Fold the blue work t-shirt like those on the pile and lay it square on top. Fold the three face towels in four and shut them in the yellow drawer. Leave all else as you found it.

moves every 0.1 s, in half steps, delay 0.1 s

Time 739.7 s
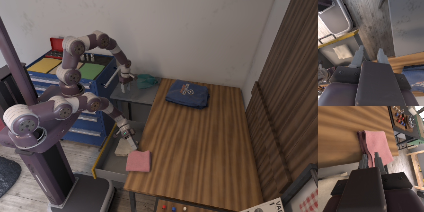C540 R473758453551557435481434427022e414671460 L445728569496600496566506575043e417617538

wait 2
R498498497 B500501500
R496498495 B500502500
R497498492 B500503500
R496498491 B500504500
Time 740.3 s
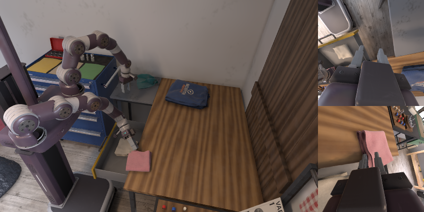C540 R473758453551557435481434427022e414671461 L445728569496600496566506575043e417617539

R496498488 B500505500
R495498486 B500506500
R497498485 B500507500
R495498484499500498500 B500507500
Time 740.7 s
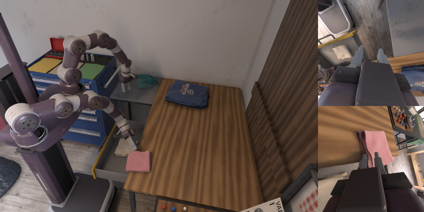C540 R473758453551557435481434427022e415669462 L445728571496600496566506575043e418617541

R494498482 B500508500
R495498479 B500510500
R495496479 B499511500
R494496478 B499511500
